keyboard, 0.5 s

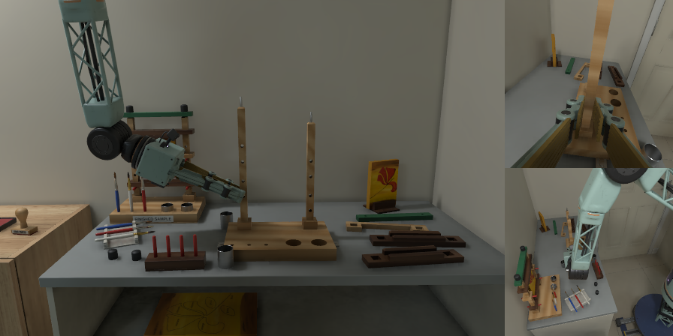R -50 274 904, 91 42 -1, -1 0 -100, 17. Base. Camera 402, 0 23 97, 100 2 0

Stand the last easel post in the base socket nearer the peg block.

> a1 f22 x10
